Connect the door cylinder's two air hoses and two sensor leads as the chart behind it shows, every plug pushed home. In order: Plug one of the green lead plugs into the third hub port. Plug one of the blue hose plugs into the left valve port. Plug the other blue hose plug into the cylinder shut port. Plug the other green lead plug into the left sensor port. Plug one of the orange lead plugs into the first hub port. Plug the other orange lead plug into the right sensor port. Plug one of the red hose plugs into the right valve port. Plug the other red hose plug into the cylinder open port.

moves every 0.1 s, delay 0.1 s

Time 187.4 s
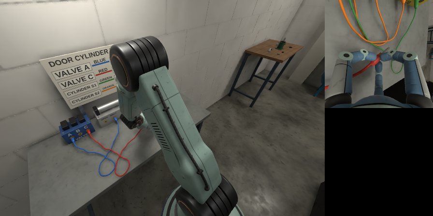C543 R472659391512578562596475512012t500485632i511505631m486507632e488532321

R448498490502473500500
R447501489501473500500
R447503489501472500500
R448504490501472499500
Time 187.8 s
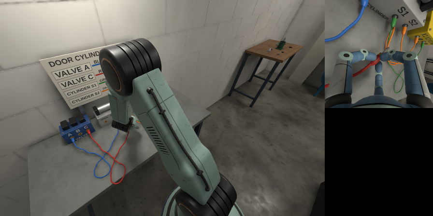C543 R448658386487576563583474548012t500485632i510505632m486507632e484533318

R450507493501473498500
R453509497502475498500
R461511501502479498500i500500501
R470511505502484499500
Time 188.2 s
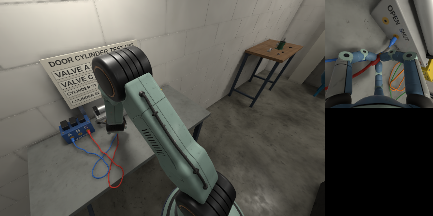C543 R426661383466575556557469576012t500485632i510505632m486507632e479537319

R480508506502491500500
R489505505
R495503503500499501500t500505497m505494495
Rt500504497i501501500m504495496
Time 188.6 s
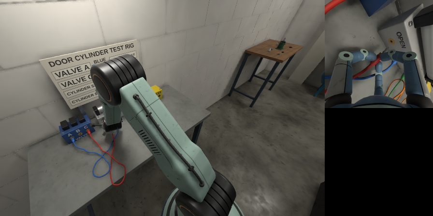C543 R416664385459575552545466583012t500485632i510505632m486507632e475543322

Rm505495496
hold
hold
hold
